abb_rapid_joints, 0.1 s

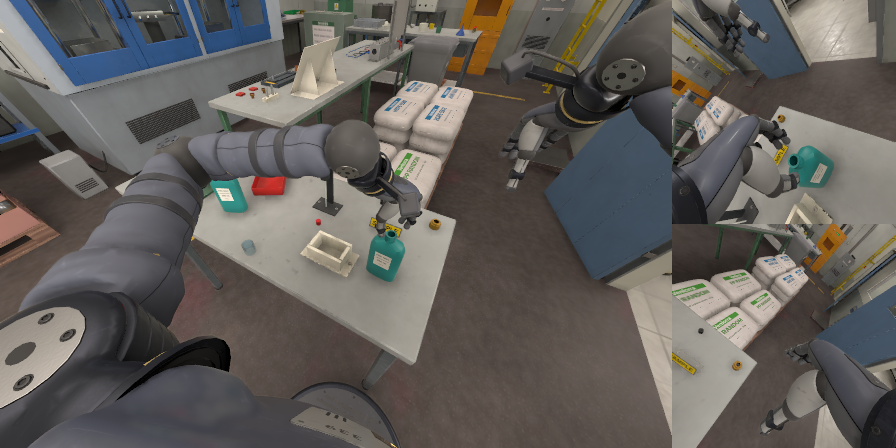R joints 92 32 -63 98 -119 100 -124, 587 -123 1155, 0 0 -100, 100 0 0, 96, tips 15 -12 123, 21 106 124, 4 106 125, -13 107 122, -28 104 102. L joints 85 39 -73 125 67 -78 47, 454 45 1047, 0 0 -100, -79 61 0, 44, tips 15 -17 124, 24 -76 126, 6 -76 125, -10 -40 66, -22 -39 60. Torso joints 686. Camera 123 31 1396, 61 27 -74, 40 -92 0
T_ROB_R: MoveAbsJ [91.6,31.6,-62.6,97.6,-118.8,99.8,-123.8], vmax, fine, tool0;
T_ROB_R: g_MoveTo 96.0;
T_ROB_R: Set_thumb [14.9,-12.0,123.1];
T_ROB_R: Set_index [21.1,105.6,124.2];
T_ROB_R: Set_middle [3.9,106.3,125.3];
T_ROB_R: Set_ring [-12.6,106.7,121.6];
T_ROB_R: Set_little [-28.2,104.3,102.2];
T_ROB_L: MoveAbsJ [85.1,39.5,-73.4,125.0,67.4,-77.7,47.5], vmax, fine, tool0;
T_ROB_L: g_MoveTo 44.1;
T_ROB_L: Set_thumb [15.3,-17.1,124.2];
T_ROB_L: Set_index [24.1,-76.2,125.6];
T_ROB_L: Set_middle [6.1,-76.3,125.0];
T_ROB_L: Set_ring [-9.9,-40.1,66.3];
T_ROB_L: Set_little [-21.6,-39.2,59.6];
Set_torso [686.4];

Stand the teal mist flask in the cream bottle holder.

T_ROB_L: MoveAbsJ [84.3,39.8,-73.8,125.2,66.5,-77.2,47.5], vmax, fine, tool0;
T_ROB_L: g_MoveTo 44.5;
T_ROB_L: Set_thumb [15.4,-16.9,124.2];
T_ROB_L: Set_index [24.4,-76.1,125.5];
T_ROB_L: Set_middle [6.1,-76.3,124.9];
T_ROB_L: Set_ring [-9.9,-40.2,66.6];
T_ROB_L: Set_little [-21.8,-39.2,59.7];
